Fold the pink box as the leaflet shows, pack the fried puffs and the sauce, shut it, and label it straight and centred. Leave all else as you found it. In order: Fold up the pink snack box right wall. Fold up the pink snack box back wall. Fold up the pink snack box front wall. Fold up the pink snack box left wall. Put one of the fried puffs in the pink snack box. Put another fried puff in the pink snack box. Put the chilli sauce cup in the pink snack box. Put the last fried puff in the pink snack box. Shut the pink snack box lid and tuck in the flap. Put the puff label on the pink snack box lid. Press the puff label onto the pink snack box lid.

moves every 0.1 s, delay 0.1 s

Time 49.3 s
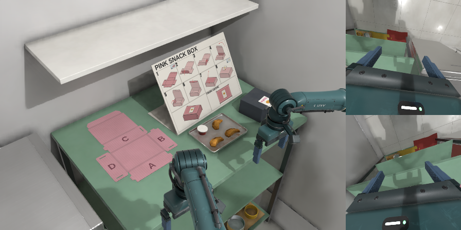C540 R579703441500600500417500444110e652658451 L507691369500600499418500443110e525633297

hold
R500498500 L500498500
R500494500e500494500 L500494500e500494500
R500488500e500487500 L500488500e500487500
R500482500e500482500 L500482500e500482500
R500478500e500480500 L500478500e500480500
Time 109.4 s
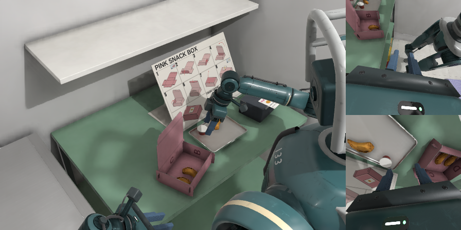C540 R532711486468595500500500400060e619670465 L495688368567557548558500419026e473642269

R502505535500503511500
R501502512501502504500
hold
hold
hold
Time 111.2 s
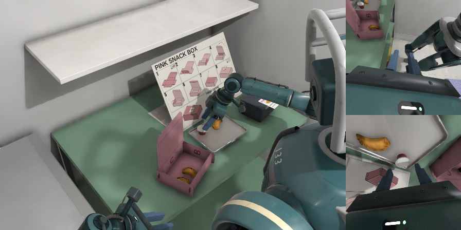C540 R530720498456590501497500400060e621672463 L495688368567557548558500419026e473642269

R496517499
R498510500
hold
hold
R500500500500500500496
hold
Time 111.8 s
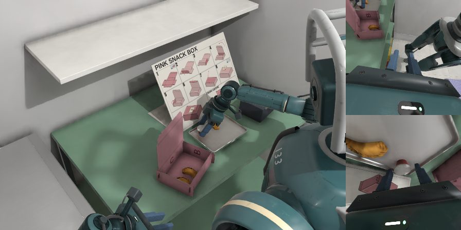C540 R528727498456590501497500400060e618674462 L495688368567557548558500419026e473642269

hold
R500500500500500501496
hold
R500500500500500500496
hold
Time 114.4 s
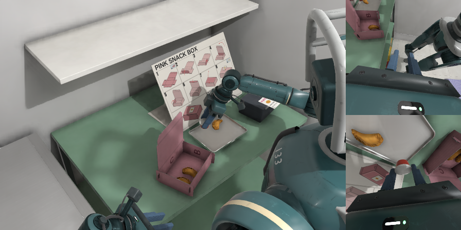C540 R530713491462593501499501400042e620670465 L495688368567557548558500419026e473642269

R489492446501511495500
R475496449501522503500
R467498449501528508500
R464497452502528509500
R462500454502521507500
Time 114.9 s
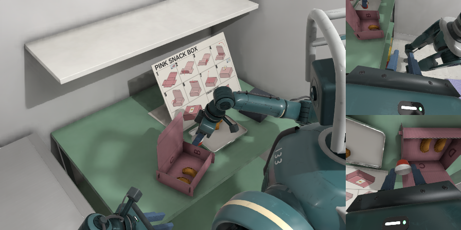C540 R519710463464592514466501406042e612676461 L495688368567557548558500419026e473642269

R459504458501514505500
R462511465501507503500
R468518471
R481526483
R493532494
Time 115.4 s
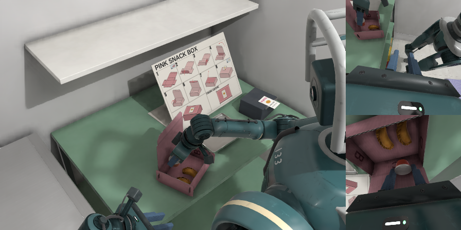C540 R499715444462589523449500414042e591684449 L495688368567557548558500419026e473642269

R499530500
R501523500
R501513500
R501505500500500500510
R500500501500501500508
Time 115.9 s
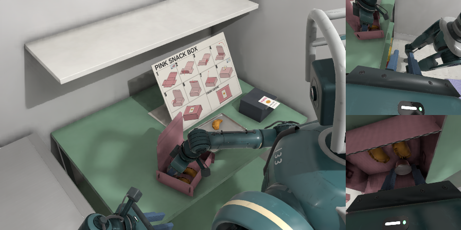C540 R498727444461589523450500414042e592688445 L495688368567557548558500419026e473642269

hold
hold
hold
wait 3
R500480500
R502461501e495488512
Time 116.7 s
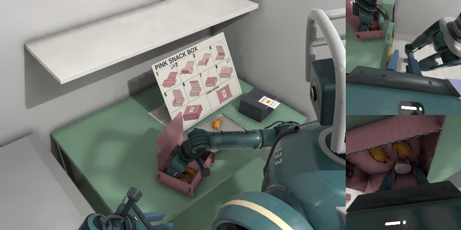C540 R498727444462590523449500414050e592688445 L495688368567557548558500419026e473642269

R509460507
R519470516500499499500
R531481528499497499500
R540491537499494498500
R541498543498485495500
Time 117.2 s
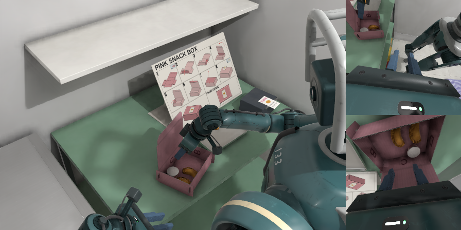C540 R509710453462590521452500412050e597683453 L495688368567557548558500419026e473642269

R537501546498477492500
R535502548498473490500
R534502547498470490500
R528503542498469493500
R522504538498469497500
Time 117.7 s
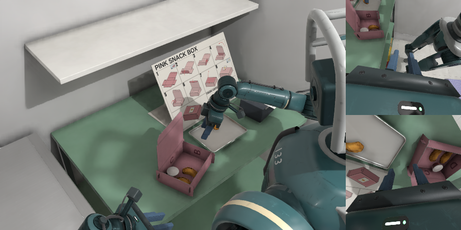C540 R529710477471596502497501400050e617671464 L495688368567557548558500419026e473642269

R517505535498468500500
R513505531499468501500
R511505529500468502500
R511505530499468502500
R512505530499468502500
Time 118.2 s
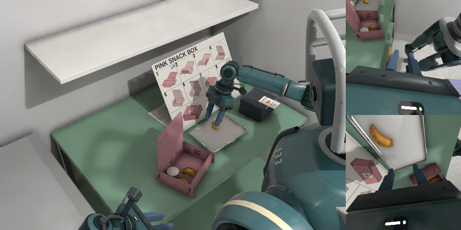C540 R538713496476596483554498416050e617665468 L495688368567557548558500419026e473642269

R512505530499468503500
R512505530499469503500
R511504528500472502500
R508503518501481501500
R503501507501492500500
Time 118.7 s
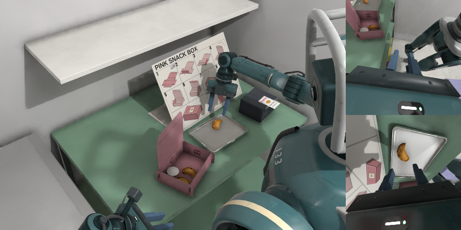C540 R545715511485594469590500457050e601658470 L495688368567557548558500419026e473642269

hold
hold
R503513498500499500500
R505524496500498500500
R504526495
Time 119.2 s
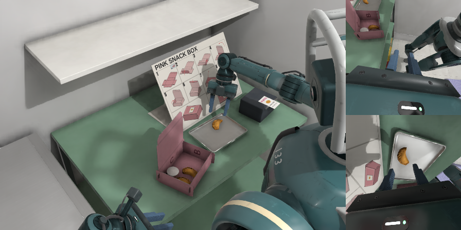C540 R546719511487594469592500462050e598657470 L495688368567557548558500419026e473642269

R502522496
R501519497
R500516498
R499510499
hold
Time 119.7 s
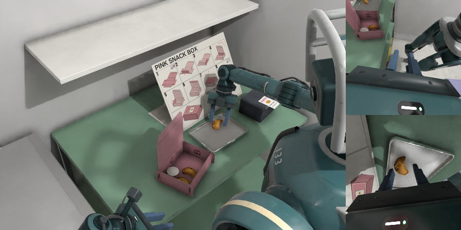C540 R547730509487594469593500462050e597662467 L495688368567557548558500419026e473642269

hold
R500499500500499500496
hold
R500500500500500500496
R500500500500500500496
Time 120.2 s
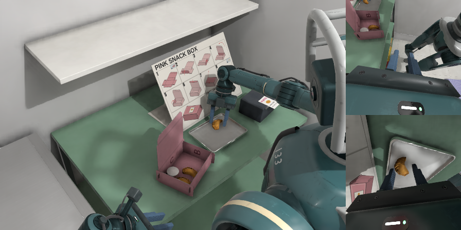C540 R547730509487594469593500463044e596662467 L495688368567557548558500419026e473642269

R501500500500500500496
R500500500500500500496
R500500500500500500496
R500500500500500500496
R500500500500500500496
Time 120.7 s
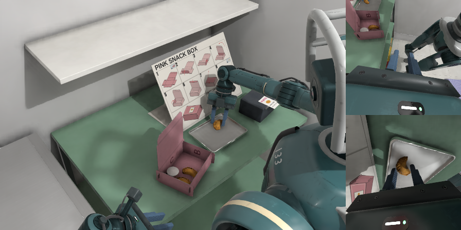C540 R547730509487594469593500463035e596662467 L495688368567557548558500419026e473642269

hold
R500500500500500500496
hold
R500500500500500500506
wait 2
R500485500
R500471499500501500500
R498468496500505499500
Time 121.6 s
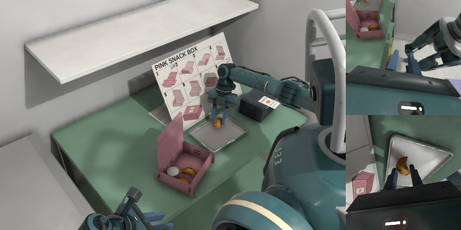C540 R547726509487594469593500463033e598662468 L495688368567557548558500419026e473642269

R495474490500511499500e522497505
R492483483501519499500
R489491476501526498500
R487494473500530498500
R486494474500531498500
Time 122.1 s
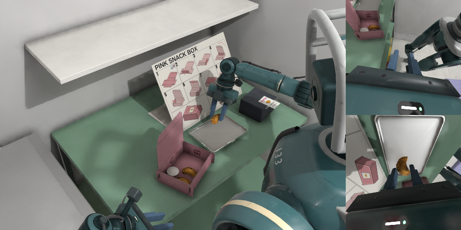C540 R542715501481595476575499434033e611662469 L495688368567557548558500419026e473642269

R487493474501532498500
R488494473501532498500
R488494473501531498500
R487494474501531498500
R485496473501531499500
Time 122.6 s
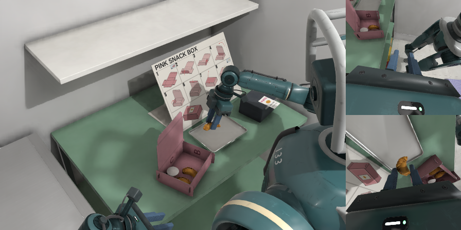C540 R535712486474596493525500403033e619667467 L495688368567557548558500419026e473642269

R482498471501531501500
R479501469500531503500
R477502468500531504500
R474504468501529503500
R472507470501525503500
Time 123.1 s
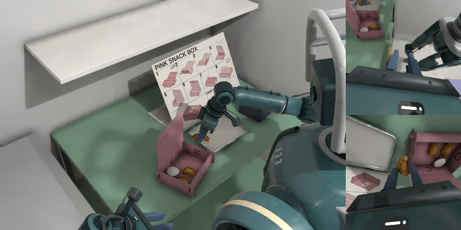C540 R523711470471595511467501405033e614674463 L495688368567557548558500419026e473642269

R472514476500515502500
R475522483500506501500
R484529491e488508491
R495532497
R500529500
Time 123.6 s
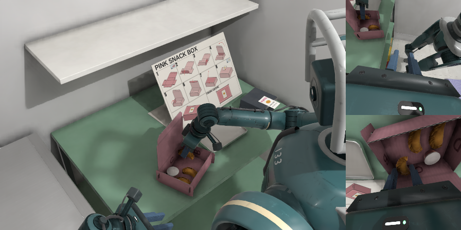C540 R511723460471594517450500414033e600681456 L495688368567557548558500419026e473642269

R500521500
R500511500
R500503500500501500510
R501500501500501500508
hold
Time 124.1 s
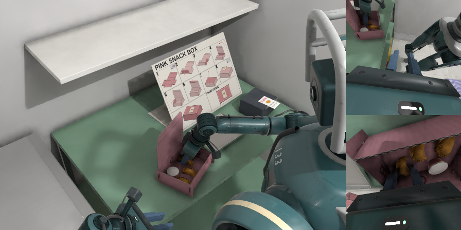C540 R511730460471594517449500414039e601684453 L495688368567557548558500419026e473642269

hold
hold
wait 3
R499481500
R500463500500500500496
R506461501500500499500
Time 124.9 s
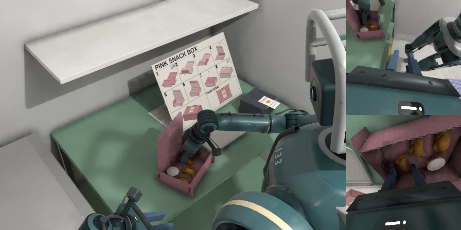C540 R511724460471594517449500414041e601683454 L495688368567557548558500419026e473642269

R514468503499500498500
R528482507498500496496
R537494510497500496500
R526500507498500497496
R509501502
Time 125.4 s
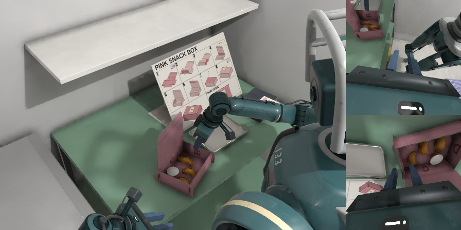C540 R524713463475596514449500414029e608678459 L495688368567557548558500419026e473642269

R500500500500500499497
hold
R500500500
hold
R500500502498499500496 L499500502499499498500
R499499511487497502500 L497499515493493487500
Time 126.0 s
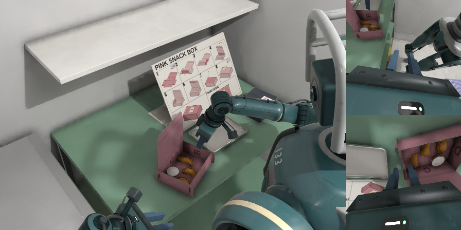C540 R525713463476596514449500414026e610678460 L495688368567557548558500419026e473642269

R497496522475495504496 L494498529487487475500
R496494528469495505500 L492497536484485470500
R493491527470495505496 L492497537484484469500
R482487522475496504500 L492497537484484469500
R470485518481497502496 L491497536485484470500e496518525
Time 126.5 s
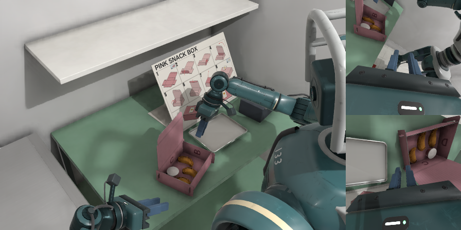C540 R523711475470591472457461419014e607674462 L492687382576538552565456438026e470658281

R466486513488499500500 L491497531487486475500e497513519
R467487509492500499497 L492498526489488479500e499511515
R470488507494500498500 L493498524489489479500
R481492505497500498497 L491498529487487476500
R493499502 L489498534486485472500
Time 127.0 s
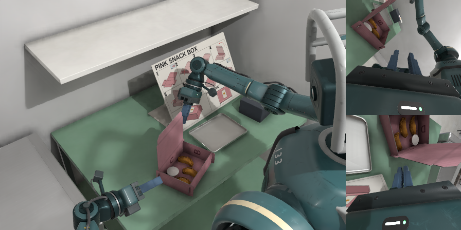C540 R506703482470580449460441430004e580660462 L488686399575517564545416469026e469666292

L489498537485484470500
L488499538484484469500
L487499538484484469500
L488500535485485471500
L492500522490490481500
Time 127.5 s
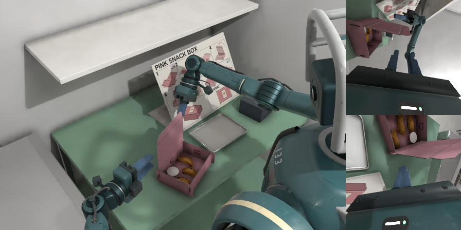C540 R505703482471581449460441430000e577658461 L483685419558501582495400505026e469672303

L497500508
hold
hold
hold
R498500496497500502500 L501500502491500485500
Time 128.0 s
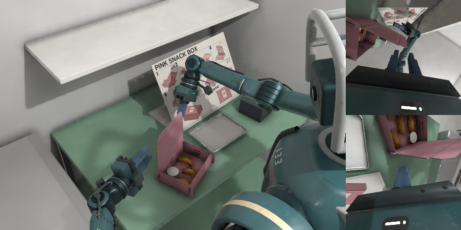C540 R505703482471581449459441430000e577658461 L481685425551500586478403512026e469673305

R497500491494501504500 L502501503482500469500
R496500489493501504500 L502501503480500464500
R496499490493500504500 L502501503480500464500
R496500490493500504500 L502500504480500464500
R496500490493501504500 L502501504480500463500
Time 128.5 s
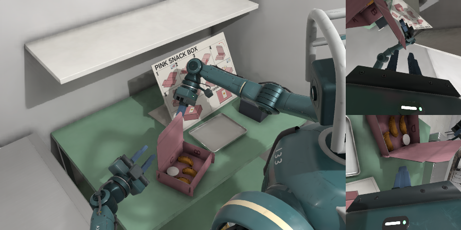C540 R503703478465573441463431437000e577660460 L482686427550500587432439540026e467669307

R497500490494501503500 L503501504480501463500
R498499491495500503500 L503501505481501466500
R498500492495500503500 L507501512486500476500
R499500492495500503500 L511500520492500487500
R500500492496500502500 L515500526
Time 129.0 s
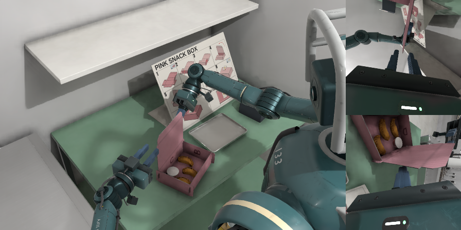C540 R501703473460563434468423445000e578664459 L485686431550500586414500550026e464666310

R502500494497501502500 L515500527
R503499495497500502500 L509500517500500500500
R504500495 L503500505500500500474
R502500496499500500500
hold
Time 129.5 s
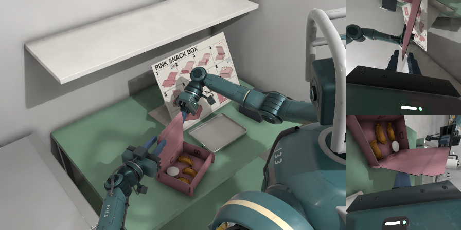C540 R502702469458559431470419449000e581668458 L489686440551500586414503550020e465667320

hold
R500500501
hold
hold
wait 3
R503500498 L509500495506500510500
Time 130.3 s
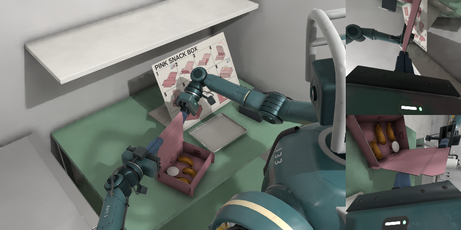C540 R502703469458559431470419450000e581668458 L489686440551500586414503550000e465667319

R507500496 L518502490511500520500
R509501495 L522504488514500525500
R509501495 L521506488516500527500
R508502495 L521508488517500530500
R508503496 L520510489518499533500
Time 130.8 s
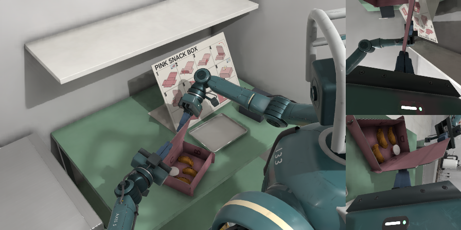C540 R506703467458559431470419449000e586672458 L498688435551500586420463547000e468672314

R507503496 L518512490520500534500
R506503496e510504501 L516513491520500535500
R505504497 L514514492521500537500
R505504497 L512513493521500538500
R505503497 L510514495522500538500
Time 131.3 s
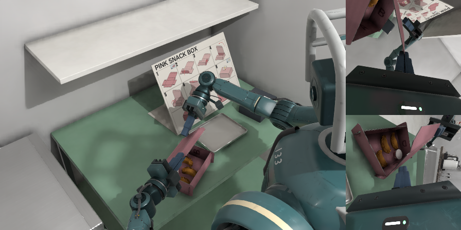C540 R509705465458559431469419450000e591675458 L507694429550500586464409521000e476682307

R504503498 L508513496522500538500
R503503499 L507513497521500537500
R503503499 L505512497520500536500
R503503498 L503512498520499536500
R502504498 L503512498520500536500
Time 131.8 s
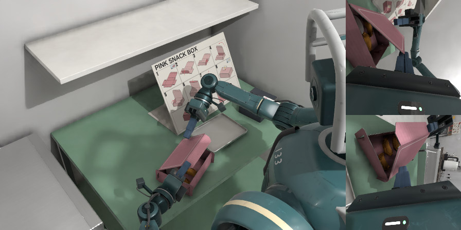C540 R511706464458559431470419450000e594677457 L512701427551500586532407481000e487691305

R500505500 L502511499519500534500
R498507501 L501511500519500532500
R497508502 L502511499517500529500
R496508502 L502512499515500526500
R495507503 L502511499513500523500
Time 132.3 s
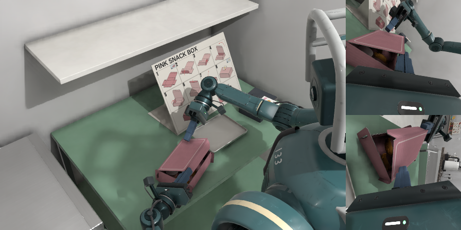C540 R511709464458559431470419450000e593678456 L513707426551500586577455455000e497698305

R494507503 L502511499511500519500
R494506503 L502511499509500515500
R495506503 L503511499507500511500
R497504502 L502510499505499509500
R499503500 L502509499504500508500
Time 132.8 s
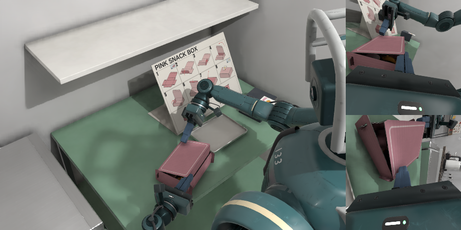C540 R508713466458559431470419450000e589676456 L514713425551500586586492449000e503701306

R501502499 L501507499504500506500
R501502500 L500505500503500504500
L500504500501500503500
hold
hold
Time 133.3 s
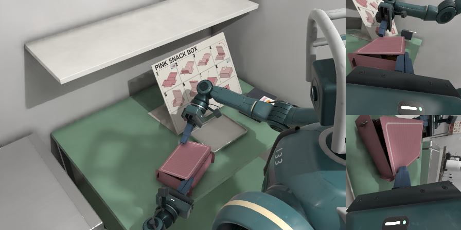C540 R508714466458559431470419450000e588676456 L515716425551500586586504449000e505702307

hold
R500501500
R500503500
R500505500
R500506500
hold
R500505499
